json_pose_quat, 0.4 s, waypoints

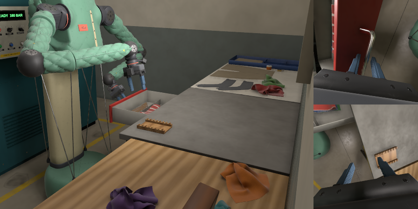R 641 -166 961, 25 0 -97, 97 0 25, 68. L 271 216 705, 67 3 -74, -74 -6 -67, 31. Base. Camera 1506 -1450 1393, -48 82 -32, 86 51 2
{"right": {"position": [0.641, -0.166, 0.961], "rotation": [0.091, 0.701, 0.702, 0.088], "gripper": 0.068}, "left": {"position": [0.271, 0.216, 0.705], "rotation": [0.257, -0.683, 0.637, -0.249], "gripper": 0.031}, "base": [0.000, 0.000, 0.000]}

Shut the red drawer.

{"right": {"position": [0.642, -0.166, 0.960]}, "left": {"position": [0.274, 0.216, 0.705], "gripper": 0.000}}
